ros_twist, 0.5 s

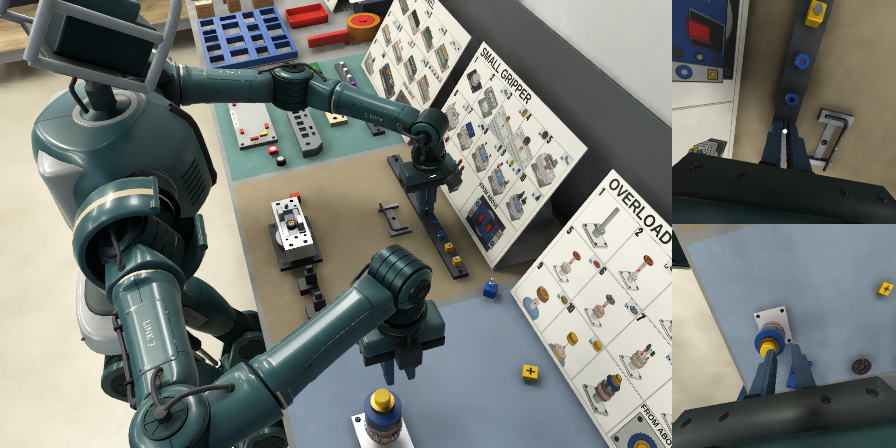R 361 -432 175, 0 0 -100, 100 1 0, 20. L 583 27 31, 0 0 -100, -100 -2 0, 8. Base. Camera 200 -889 938, 14 71 -69, 96 -26 -7

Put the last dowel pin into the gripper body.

right_twist: {linear: {x: 0.000, y: 0.000, z: 0.000}, angular: {x: 0.00, y: 0.00, z: 0.00}}
right_gripper: {position: 0.020}
left_twist: {linear: {x: -0.005, y: -0.001, z: 0.036}, angular: {x: 0.00, y: 0.00, z: 0.00}}
left_gripper: {position: 0.000}
cmd_vel: {linear: {x: 0.000, y: 0.000}, angular: {z: 0.000}}
